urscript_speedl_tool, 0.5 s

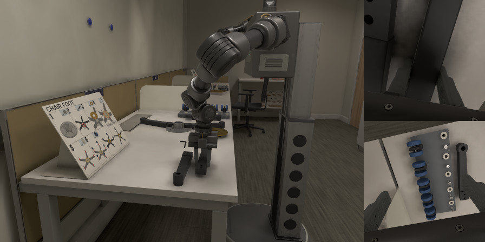R 287 120 1932, 0 100 0, -14 0 -99, 110. L 84 409 970, 0 100 -1, 99 0 -14, 37. Base. Camera 429, 0 24 97, 100 0 0

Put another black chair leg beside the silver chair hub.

speedl(in_tool([0.000, 0.000, 0.000, 0.00, 0.00, 0.00]), a=5) # right
rq_move(0) # right
speedl(in_tool([-0.002, 0.000, -0.137, 0.00, 0.01, 0.00]), a=5) # left
rq_move(192) # left
set_base([0.000, 0.000, 0.000])
